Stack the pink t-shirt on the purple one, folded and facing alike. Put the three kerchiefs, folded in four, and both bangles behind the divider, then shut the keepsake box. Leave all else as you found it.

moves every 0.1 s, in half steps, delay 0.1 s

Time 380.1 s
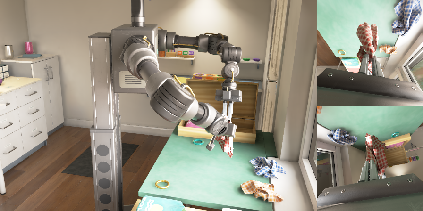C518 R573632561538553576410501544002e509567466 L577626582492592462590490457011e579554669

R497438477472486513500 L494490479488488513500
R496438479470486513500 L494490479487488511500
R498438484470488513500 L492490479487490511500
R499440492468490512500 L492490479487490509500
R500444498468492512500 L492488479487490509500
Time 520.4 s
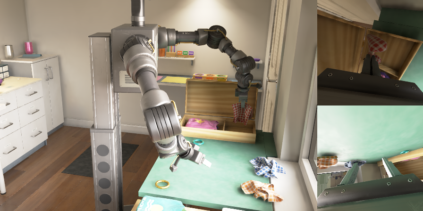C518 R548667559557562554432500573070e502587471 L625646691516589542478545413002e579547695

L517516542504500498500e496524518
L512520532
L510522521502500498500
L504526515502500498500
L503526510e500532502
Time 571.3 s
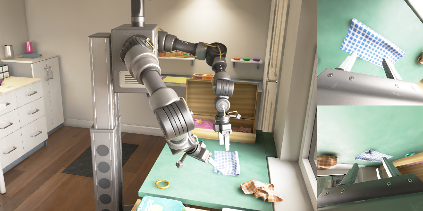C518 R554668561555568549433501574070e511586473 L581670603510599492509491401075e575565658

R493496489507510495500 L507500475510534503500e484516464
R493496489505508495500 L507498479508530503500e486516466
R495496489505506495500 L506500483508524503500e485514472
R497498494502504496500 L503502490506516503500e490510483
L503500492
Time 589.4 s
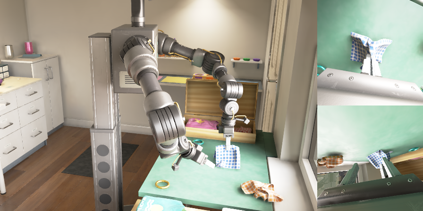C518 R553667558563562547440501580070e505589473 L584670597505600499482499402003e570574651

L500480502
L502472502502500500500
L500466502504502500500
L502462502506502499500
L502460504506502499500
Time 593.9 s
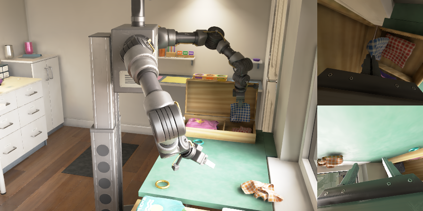C518 R553667558563562547440501580070e506589473 L624649702516588544479547414003e578548701

L503524508502500498500e497532508
L503524510
L503522508
L501518506
L500510504
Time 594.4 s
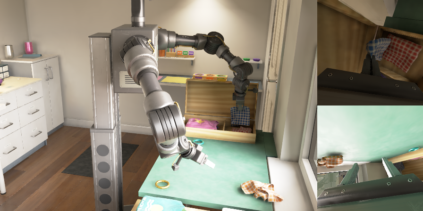C518 R553667558563562547440501580070e505589473 L625655704517588545479548415003e578555702

L500506502
hold
hold
hold
hold
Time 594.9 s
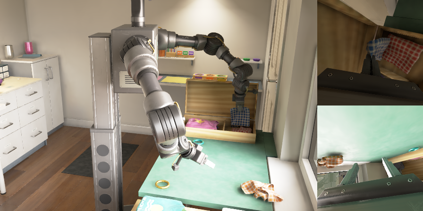C518 R553667558563562547440501580070e505589473 L625656704517588545479548415003e578556702

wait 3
L500500502502500500500
L500502502
L500506502
L500510502e497518506
L500514504502500498500
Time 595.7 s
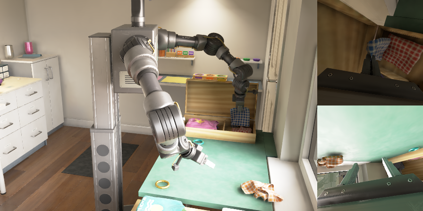C518 R553667558563562547440501580070e505589473 L625657705517587546479549415003e578558702

L499516506
L498514500
L497510492502500500500
L494508483
L490506479
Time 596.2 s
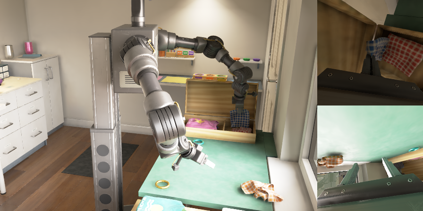C518 R553667558563562547440501580070e505589473 L624660704517586547479550416003e578561700

L491506477502500500500
L491506477
L491508475
L491508475
L491510475502500498500
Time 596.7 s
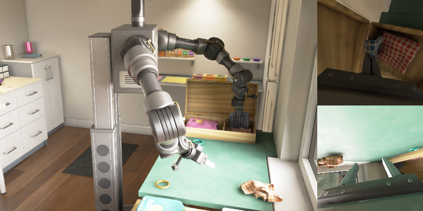C518 R553667558563562547440501580070e505589473 L622662699517586548479551417003e578563697

L493512477
L493516477500500500500
L493516477
L491516477
L491516477
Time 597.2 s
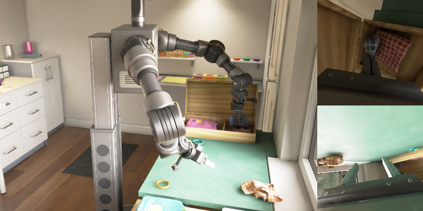C518 R553667558563562547440501580070e505589473 L620665693517586549479552417003e578566692

L491516477
L492516479
L492518479
L492520479
L492520481
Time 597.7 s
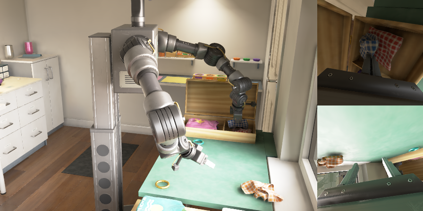C518 R553667558563562547440501580070e505589473 L618670687517586549479552417003e577570687

L494520481
L494520483
L494522485
L495520487
L499516492
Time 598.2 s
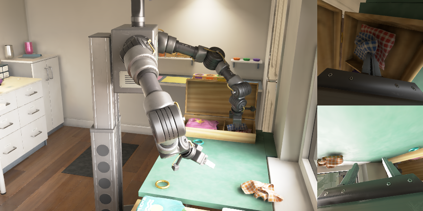C518 R553667558563562547440501580070e505589473 L616676682517586549479552417003e576575681

L498510496
L498506498
hold
hold
hold
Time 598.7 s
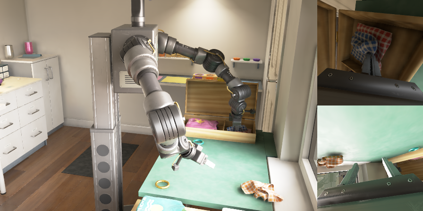C518 R553667558563562547440501580070e505589473 L616677681517586549479552417003e576576680

hold
L500496502
L502492504
L503484508498500500500
L505474511
L504466515496500502500
L507464513496500502500
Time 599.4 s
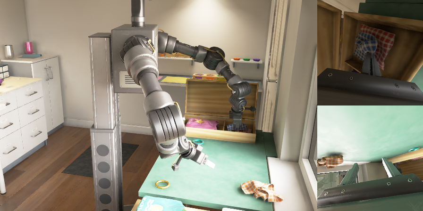C518 R553667558563562547440501580070e505589473 L617673683517586548479551416003e576574683

L506464517496500502500
L506464515496500502500
L504464515496500502500
L505462513494500501500
L505462513494500501500
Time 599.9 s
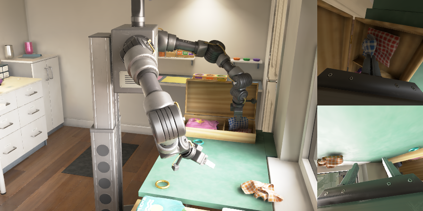C518 R553667558563562547440501580070e505589473 L618664686516588544478547414003e578566691

L507462511492500503500
L507462509492500503500
L505462511492500503500
L505466509494500501500
L505468509494500501500
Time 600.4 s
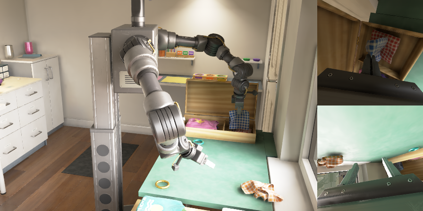C518 R553667558563562547440501580070e505589473 L620654689515591538478540411003e578556701

L504478504494500501500
L502488504
L500496502
hold
hold
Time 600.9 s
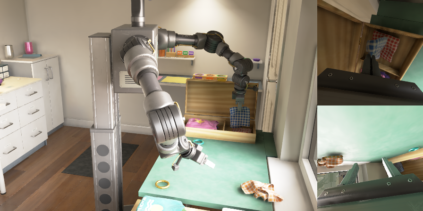C518 R553667558563562547440501580070e505589473 L620651690514593535477537410003e578553703

hold
hold
hold
hold
hold
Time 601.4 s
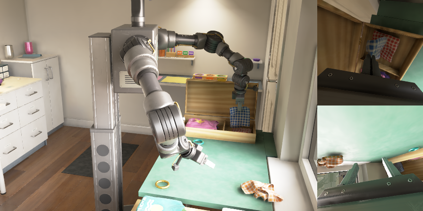C518 R553667558563562547440501580070e505589473 L620651690514593535477538410003e578553703

hold
hold
hold
hold
hold
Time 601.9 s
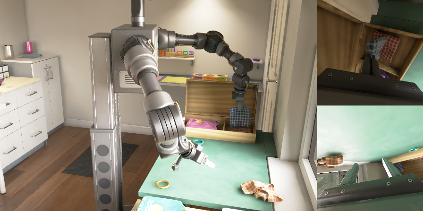C518 R553667558563562547440501580070e505589473 L620651690514593535477538410003e578553703

hold
hold
hold
hold
L500498500500498500500
L500498500498494498500
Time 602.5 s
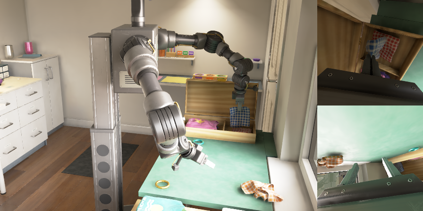C518 R553667558563562547440501580070e505589473 L620651690514593535478538410003e578553703

L500498496496488496500
L498496496495480493500
L497494494491472489500
L497494494489466487500
L497494492489464487500e497496512
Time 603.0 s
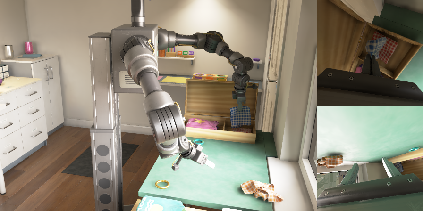C518 R553667558563562547440501580070e505589473 L620650689514593533495534406003e577554705

L497494492489464489500e500488504
L497494492489464487500e499488506
L497492492489464487500e499492508
L497492492489464487500
L499494492489464487500
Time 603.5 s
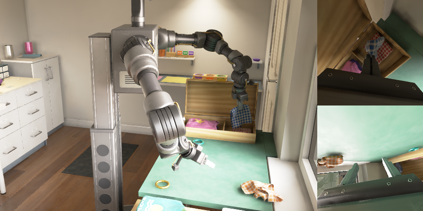C518 R553667558563562547440501580070e505589473 L620648686516595528532522408003e577552708

L499496494489464489500
L499496494487464488500e499488508
L498496496489464487500
L498496498489464487500
L498498500489462489500
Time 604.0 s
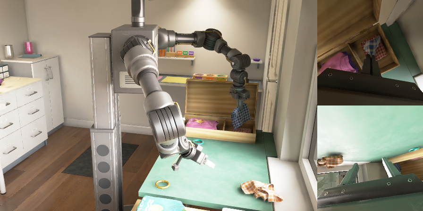C518 R553667558563562547440501580070e505589472 L619647685518595525558510419003e576551709

L500500500489464491500
L500502500489464489500
L500500500489464489500
L498498500489464489500
L500498500489464489500
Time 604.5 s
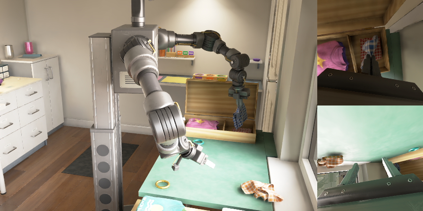C518 R553667558563562547440501580070e505589472 L619647685519596522582497442003e575553713

L500500500487462488500
L500502500487462488500
L500500500489464489500
L500500500489464489500e497500508
L500498500489464489500e500486504
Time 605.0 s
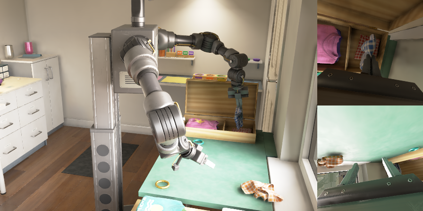C518 R553667558563562547440501580070e505589472 L619647685522596519595483472003e574555717

L500500500489464489500
L500498500487464490500
L500500502487462490500
L500500502489464491500
L500500500489464489500e498504504
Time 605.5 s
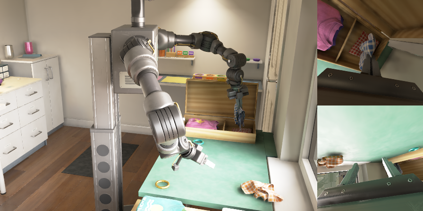C518 R553667558563562547440501580070e505589472 L619647685525595517596473507003e573555719

L500500500489464489500
L498500500489464489500
L498502502489464489500
L500500500487464488500
L502500500487464490500
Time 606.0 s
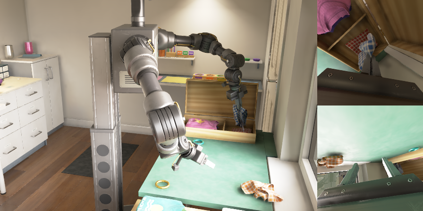C518 R553667558563562547440501580070e505589473 L619647685530594517586466539003e572557721

L500498498487464490500
L500500500487462488500
L498500500487464488500
L500500500487464488500
L500500500487464490500
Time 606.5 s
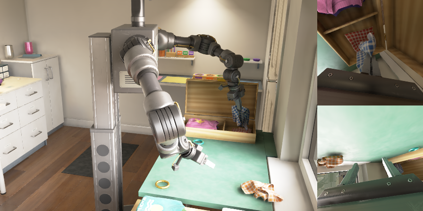C518 R553667558563562547440501580070e505589473 L619647685533593516565465568003e570560724

L500500500487464490500e497504506
L500498500485464488500
L500498500487464488500e500496504
L500500500487466490500e502490500
L500500500489470491500
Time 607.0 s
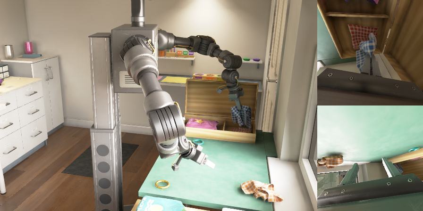C518 R553667558563562547440501580070e505589473 L619647685537592516537470588003e570561725

L498500500491474493500
L498500500495484495500
L500500500496492498500
hold
hold
